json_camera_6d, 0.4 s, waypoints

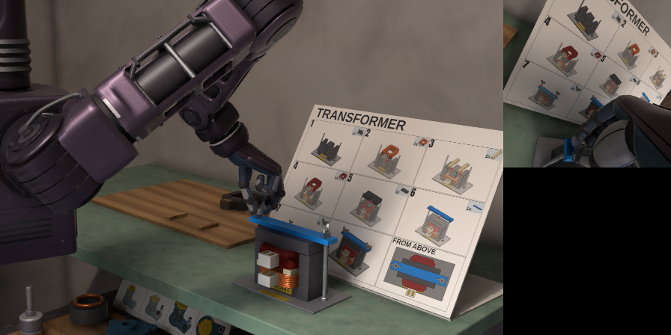R 12 65 1212, -1 97 23, 96 -5 26, 6, tips 13 30 105, 20 48 106, 5 50 105, -9 36 47, -18 35 43. Base. Camera 454, 1 -98 -22
{"arm": {"position": [0.012, 0.065, 1.212], "rotation": [-0.267, -0.221, 0.938, 0.964, -0.051, 0.262], "gripper": 0.006, "thumb": [0.013, 0.030, 0.105], "index": [0.020, 0.048, 0.106], "middle": [0.005, 0.050, 0.105], "ring": [-0.009, 0.036, 0.047], "little": [-0.018, 0.035, 0.043]}, "base": [0.000, 0.000, 0.000]}

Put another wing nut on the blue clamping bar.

{"arm": {"position": [0.012, 0.069, 1.213], "rotation": [-0.267, -0.221, 0.938, 0.964, -0.051, 0.262], "gripper": 0.005, "thumb": [0.012, 0.029, 0.105], "index": [0.020, 0.049, 0.105], "middle": [0.005, 0.051, 0.105], "ring": [-0.009, 0.036, 0.046], "little": [-0.018, 0.035, 0.043]}, "base": [0.000, 0.000, 0.000]}
